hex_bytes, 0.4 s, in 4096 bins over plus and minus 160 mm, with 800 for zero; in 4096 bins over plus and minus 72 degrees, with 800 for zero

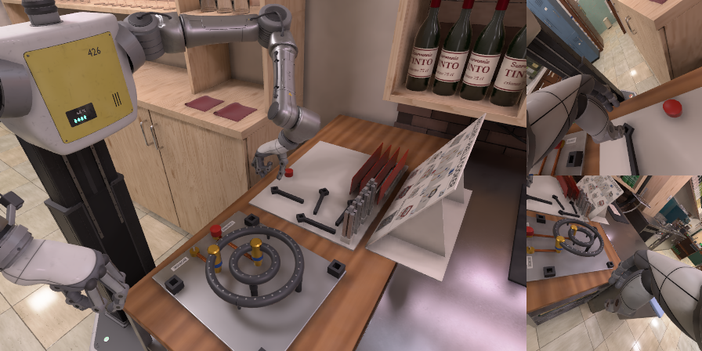R -291 455 311, 0 100 0, 100 0 3, 32, tips 15 27 134, 26 76 135, 7 75 135, -11 43 71. L -3 604 865, -2 100 -2, 91 1 -41, 39, tips 14 -23 134, 26 -78 135, 7 -78 135, -11 -43 71. Base. Camera 676, -3 58 82, 100 5 0

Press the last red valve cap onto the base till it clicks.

8048017FE800800800AEB800800800800800800800800800800800800BE48BC84D800811961A04800800800800800800800800800800800800800800800
